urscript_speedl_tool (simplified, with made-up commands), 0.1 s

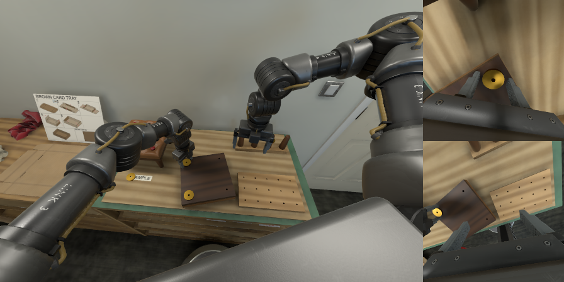R 153 461 370, 0 100 0, 98 0 -22, 110. L -134 662 435, 0 100 0, 58 0 81, 58. Base. Head -16 49. Camera 746, 0 75 66, 100 0 0

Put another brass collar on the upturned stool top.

right: speedl(in_tool([0.000, 0.000, 0.000, 0.00, 0.00, 0.00]), a=5)
right: rq_move(0)
left: speedl(in_tool([0.002, 0.003, -0.166, 0.00, 0.00, 0.00]), a=5)
left: rq_move(120)
set_base([0.000, 0.000, 0.00])
set_head([0.00, 0.00])
